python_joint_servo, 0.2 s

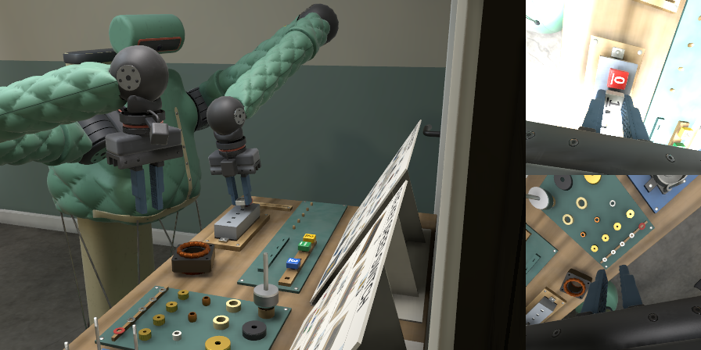R joints 134 77 -116 100 -78 105 -141, 658 -622 197, 0 0 -100, -29 -96 0, 18. L joints 123 2 -109 107 -66 74 18, 563 -221 67, 8 13 -99, 97 22 11, 23. Torso joints 486. Camera 1259 -1222 491, -51 81 -29, 85 53 -1
right.servo_j([2.345, 1.346, -2.026, 1.744, -1.366, 1.837, -2.460])
right.gripper.move(0.018)
left.servo_j([2.146, 0.031, -1.900, 1.867, -1.151, 1.284, 0.316])
left.gripper.move(0.023)
torso.move(0.486)

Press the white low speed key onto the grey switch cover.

left.servo_j([2.143, 0.028, -1.902, 1.867, -1.154, 1.282, 0.318])
left.gripper.move(0.012)
